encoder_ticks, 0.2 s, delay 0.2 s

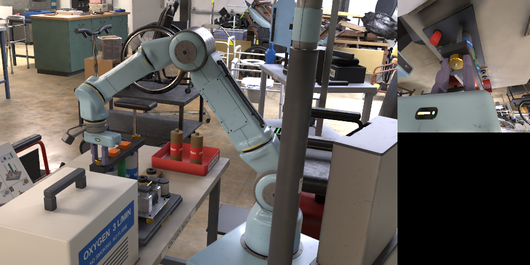R joints -25 31 -5 94 -15 66 78, 552 193 239, -1 0 -100, 98 21 0, 25. Torso joints 501. Base. Camera -420 925 735, 59 -74 -32, -77 -64 4
1765,2397,1990,3113,1882,2796,2940,25,501,0,0,2048

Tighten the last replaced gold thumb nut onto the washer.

1661,2402,1824,3131,1985,2799,3457,21,501,0,0,2048
